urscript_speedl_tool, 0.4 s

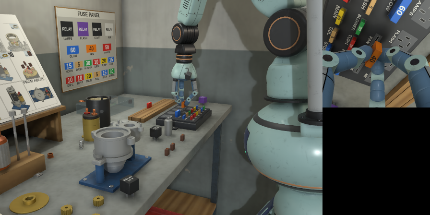R 83 259 1061, -1 100 1, -91 -1 42, 2, tips 0 -13 145, 5 5 146, -4 5 146. Base. Camera 329, 0 26 97, 100 0 0

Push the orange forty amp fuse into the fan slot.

speedl(in_tool([-0.001, 0.002, 0.013, 0.00, 0.00, 0.02]), a=5)
rq_move(169)
set_thumb([0.000, 0.000, 0.000])
set_index([0.000, 0.000, 0.000])
set_middle([0.000, 0.000, 0.000])
set_base([0.000, 0.000, 0.000])
